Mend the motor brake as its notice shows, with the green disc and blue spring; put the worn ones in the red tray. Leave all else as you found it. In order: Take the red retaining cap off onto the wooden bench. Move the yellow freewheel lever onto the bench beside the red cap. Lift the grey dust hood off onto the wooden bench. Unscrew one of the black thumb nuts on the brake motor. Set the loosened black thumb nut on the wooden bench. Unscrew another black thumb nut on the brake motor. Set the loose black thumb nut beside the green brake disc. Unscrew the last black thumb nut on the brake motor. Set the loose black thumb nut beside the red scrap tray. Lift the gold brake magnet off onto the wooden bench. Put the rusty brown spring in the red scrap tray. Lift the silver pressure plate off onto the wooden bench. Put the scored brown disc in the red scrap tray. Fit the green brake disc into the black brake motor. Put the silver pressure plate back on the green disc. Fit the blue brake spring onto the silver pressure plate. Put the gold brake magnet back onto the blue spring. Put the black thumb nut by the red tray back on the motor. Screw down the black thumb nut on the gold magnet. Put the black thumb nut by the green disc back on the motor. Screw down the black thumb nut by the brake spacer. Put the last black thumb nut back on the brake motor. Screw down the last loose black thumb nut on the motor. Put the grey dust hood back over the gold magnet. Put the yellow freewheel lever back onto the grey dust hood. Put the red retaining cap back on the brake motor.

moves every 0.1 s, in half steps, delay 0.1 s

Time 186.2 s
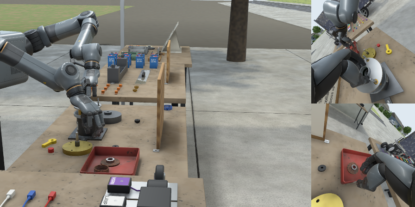C515 R442614586500600500577500436030t517523623i526570624m506570624r487540567e337531596 L426605654500600500495500600032t517475623i526426625m506427624r486458557e411530763

L500516500
L498514500
L498510500
hold
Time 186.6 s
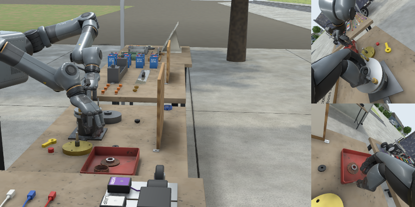C515 R442614586500600500577500436030t517523623i526570624m506570624r487540567e337531596 L426609654500600500495500600032t517475623i526426625m506427624r486458557e412532763

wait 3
Lt502482495i499510498m500509498
L500496502t500494499i500503500m500503500
Lt500501500i500499500m500499500
Lt500501500i500499500
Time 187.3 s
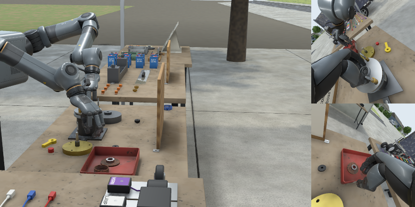C515 R442614586500600500577500436030t517523623i526570624m506570624r487540567e337531596 L426610655500600500495500600034t517476624i526425625m506426625r486458557e412532763

L500496500t500501500i500498500m500498500
L500494500t500502500i500498500m500498500
L498494500t500507500i501495500m500494500r500501502
L498496500t500509500i501494500r500501505
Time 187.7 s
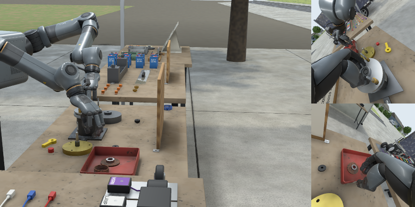C515 R441614586500600500577500436030t517523623i526570624m506570624r487540567e337531596 L426609655500600499495501600038t517479624i526423625m506424625r486458557e412532763

Li500497500m500497500r500502506
Lr500501506
Lr500501505
hold
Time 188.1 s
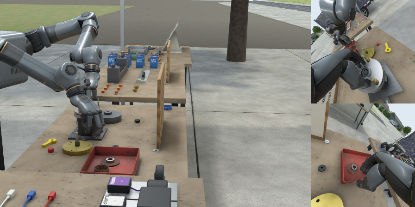C515 R441614586500600500577500436030t517523623i526570624m506570624r487540567e337531596 L426609655500600499495501600051t517487624i527419625m506420625r487460564e412532763

Lr500500502
hold
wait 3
L500488500
L500470500
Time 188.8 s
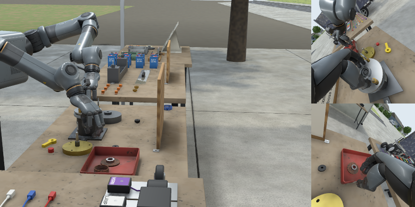C515 R441614586500600500577500436030t517523623i526570624m506570624r487540567e337531596 L426609655500600500495500600051t517487624i527419625m506420625r487460566e412532763

L500446500
L502430504t500503500i500498500m500497500e487472511
L518432522500496500500i500497500m500496500
L534446543500490500500t500503500
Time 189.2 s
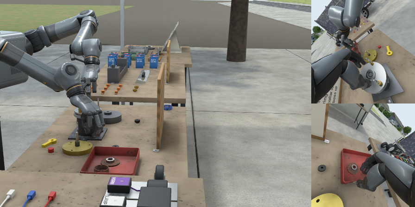C515 R442614586500600500577500436030t517523623i526570624m506570624r487540567e337531596 L426598655500600499495501600052t517487624i527419625m506419625r487460566e410528765

L554464565500484500500
L566480578502480500500
L570486582502480500500e477500554
L570484582500480500500e477498548
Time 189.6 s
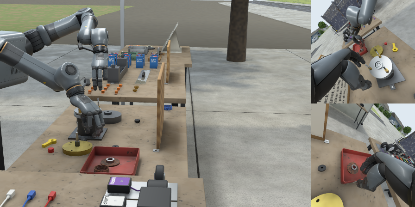C515 R441614586500600500577500436030t517523623i526570624m506570624r487540567e337531596 L437589668501600499484501599057t517490624i527416625m506416625r487460566e406527776

L568484582500480500500e478502544
L568486584502480500500e480506540
L570486584502478500500e481506534
L570484582500478500500e483504528
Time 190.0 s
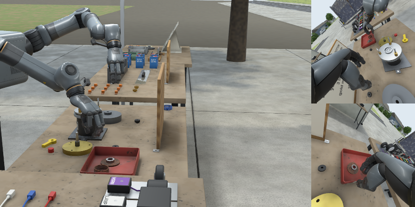C515 R441614586500600500577500436030t517523623i526570624m506570624r487540567e337531596 L453586686500600500469501595057t517490624i527416625m506416625r487460566e401527786

L570484580500480500500e486506523
L570482582500480500500e490504517
L570484582502480500500e491502513
L568486582502480500500e495504509
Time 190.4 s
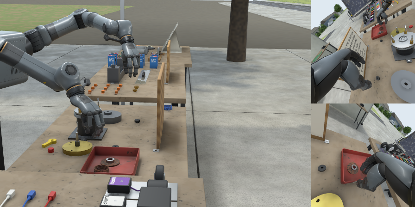C515 R441614586500600500577500436030t517523623i526570624m506570624r487540567e337531596 L469583704500600499454501589057t517490624i527416625m506416625r487460566e398529792

L568492582500478500500e499506506
L568502582500478500500e502506502
L566524576502482498500
L561550568502484498500
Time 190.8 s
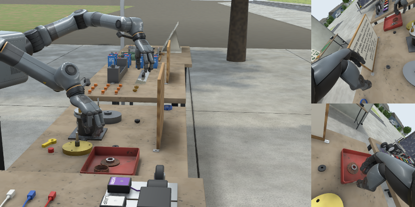C515 R441614586500600500577500436030t517523623i526570624m506570624r487540567e337531596 L484581722500600500440500580057t517490624i527416625m506416625r487460566e397530793

L554570563500484500500
L550576558500484500500
L548578556500486500500
L548580556500486498500
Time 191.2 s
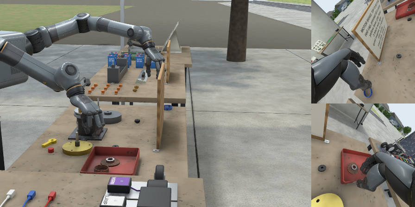C515 R442614586500600500577500436030t517523623i526570624m506570624r487540567e337531596 L497595737500600500431500572057t517490624i527416625m506416625r487460566e401535792

L548580556500486498500e522532478
L545578554502486500500
L541576546502488500500
L532570537500490498500
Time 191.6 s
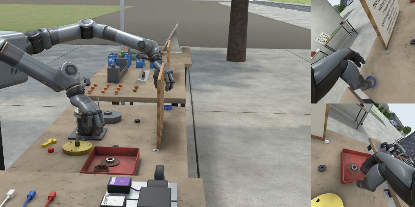C515 R441614586500600500577500436030t517523623i526570624m506570624r487540567e337531596 L507612749500600500424500565057t517490624i527416625m506416625r487460566e406543787

L518552522500494498500
L507534509
L502516502
hold
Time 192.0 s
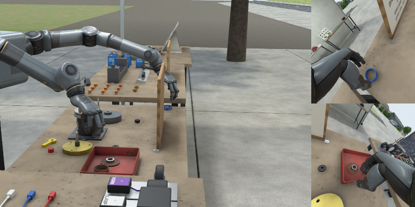C515 R442614586500600500577500436030t517523623i526570624m506570624r487540567e337531596 L512625754500600500421500561057t517490624i527416625m506416625r487460566e410551782

hold
hold
L504506498
L508516495
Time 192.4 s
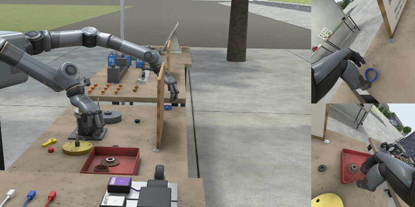C515 R441614586500600500577500436030t517523623i526570624m506570624r487540567e337531596 L512625754501600500421500561057t517490624i527416625m506416625r487460566e410552782

L506534495500498502500
L502544498
L500542500500500500500
L500534500
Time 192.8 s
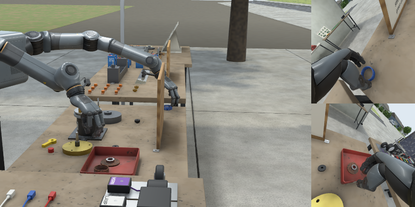C515 R442614586500600500577500436030t517523623i526570624m506570624r487540567e337531596 L513633753499600500420499560057t517490624i527416625m506416625r487460566e411556779

L500524500
L500514500
L500508500e503500492
hold
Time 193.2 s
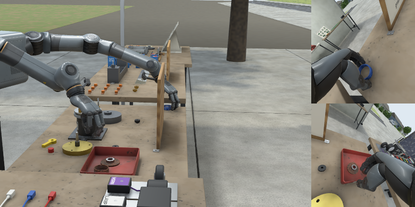C515 R441614586500600500577500436030t517523623i526570624m506570624r487540567e337531596 L513638753500600500420500561057t517490624i527416625m506416624r487460566e412560777

hold
Lt500497500i500503500m500503500
Lt500495500i500505500m500505500
hold
Lt500495500i500505500m500505500
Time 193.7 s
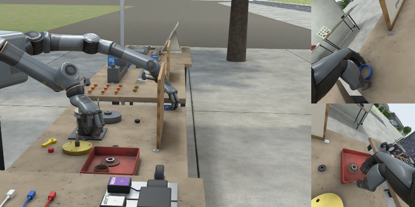C515 R441614586500600500577500436030t517523623i526570624m506570624r487540567e337531596 L513637753500600500420500561055t516489624i527418625m506418624r487460566e412560776

Lt500496500i500505500m500505500
Lt500496500i500505500m500505500
Lt500496500i500505500m500505500
Lt501500500i499505500m500499500
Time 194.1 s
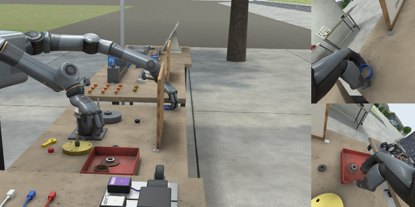C515 R441614586500600500577500436030t517523623i526570624m506570624r487540567e337531596 L513637753500600500420500561046t516487624i526422625m506424625r487460566e412560776

Li500502500m500499500
Lt501493499i500503499m500503499
Lt501486498i500506499m500507498r500500497
Lt501481497i499509498m500509497
Lm500508498r500500497
Lt501482497i499510498m500509498r500500497
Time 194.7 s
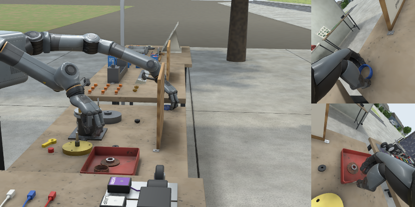C515 R441614586500600500577500436030t517523623i526570624m506570624r487540567e337531596 L513638754500600500420500561043t517485623i526424625m506425624r487460564e412560776

Li499509499r500500497
Lr500500497
hold
L500502500r500499497
